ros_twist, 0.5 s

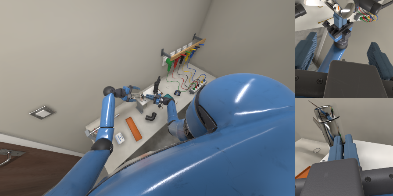R 565 -335 222, 77 64 0, 64 -77 0, 7. L 551 -221 342, -1 -78 -63, 32 -60 74, 94. Base. Camera 93 -39 962, 50 -31 -81, -53 -85 0

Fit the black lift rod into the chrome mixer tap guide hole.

right_twist: {linear: {x: 0.000, y: 0.000, z: -0.001}, angular: {x: 0.01, y: 0.00, z: 0.00}}
right_gripper: {position: 0.020}
left_twist: {linear: {x: 0.000, y: 0.000, z: 0.000}, angular: {x: 0.00, y: 0.00, z: 0.00}}
left_gripper: {position: 0.094}
cmd_vel: {linear: {x: 0.000, y: 0.000}, angular: {z: 0.000}}
